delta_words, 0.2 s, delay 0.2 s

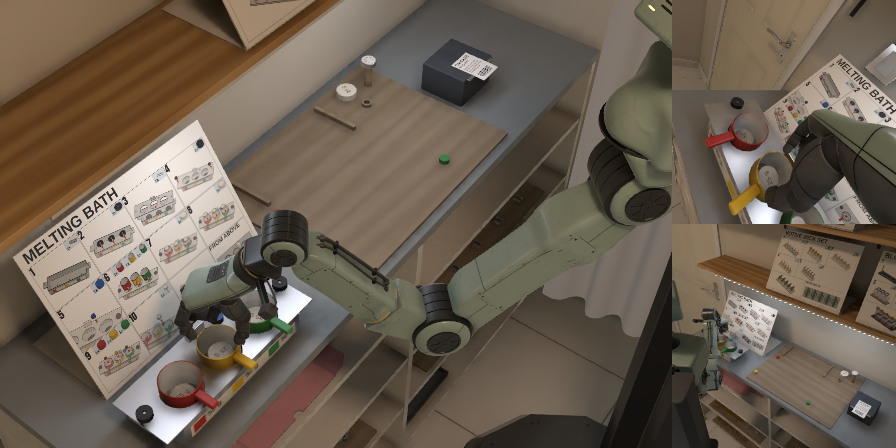R -202 1317 1001, 0 100 0, -99 0 12, 40, tips 19 16 149, 20 97 150, 8 52 89, -13 48 79. Base. Camera 1422, 0 72 69, 100 0 0

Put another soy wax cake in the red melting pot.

R right 39 up 7 near 4 tipleft 2 open 18t500486500i500514500m500500500r500500499 B500500500
